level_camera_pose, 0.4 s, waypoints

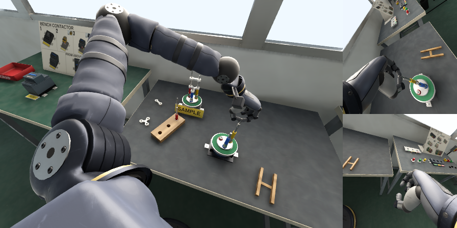R 495 364 -183, -17 97 20, 76 0 65, 11, tips 17 28 106, 18 66 108, 6 43 74, -10 40 66, -21 39 59. L 252 406 344, 0 100 1, -100 0 5, 0, tips 18 -37 106, 19 -52 109, 7 -45 63, -10 -42 56, -22 -42 51. Base. Head 50 47. Camera 606, 0 73 68, 100 0 0
R624591204483597520576500565011t500500500i500500500m500500500r500500500l500500500 L563602336500600501400500505000t500500500i500500500m500500500r500500500l500500500 B500500500 E500500

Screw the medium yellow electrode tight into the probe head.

R624591204483597519576500565012r500500499 L563602336500600501418500557000t501487492i503514489r501501501l501501501 E498500
